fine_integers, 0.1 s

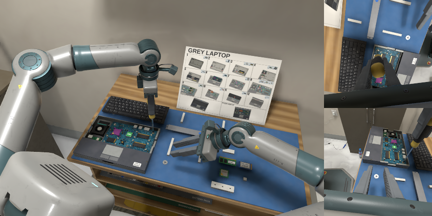R 467 -183 940, 15 78 -61, 98 -19 -1, 32. L 616 -77 996, 0 0 -100, -99 -17 0, 29. Base. Camera -56 -180 1696, 69 6 -72, 8 -100 0
46728,-18339,93985,-18589,-15241,-9046,3191,61615,-7723,99560,24022,-20239,52,2857,0,0,0

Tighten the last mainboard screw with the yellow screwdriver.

46737,-18318,93986,-18586,-15239,-9045,3191,61807,-7692,99361,16295,-26837,25,1957,-4,10,3
